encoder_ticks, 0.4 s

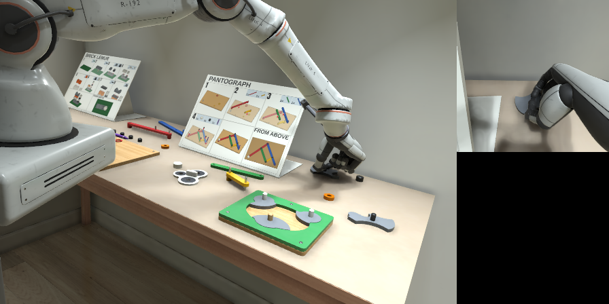R joints 56 67 62 -108 -28 134, 628 -602 11, 32 22 -92, 65 -76 4, 0, tips 25 51 154, 26 79 156, 9 61 96, -14 57 86, -29 56 77. Torso joints 556. Base. Camera -452 -454 369, 94 15 -30, 19 -98 9
2684,2813,2750,818,1726,3569,0,25,51,154,26,79,156,9,61,96,-14,57,86,-29,56,77,556,0,0,2048

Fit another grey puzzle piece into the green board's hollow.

2691,2783,2769,805,1703,3581,0,26,56,152,27,75,154,9,62,90,-15,59,80,-30,58,73,556,0,0,2048
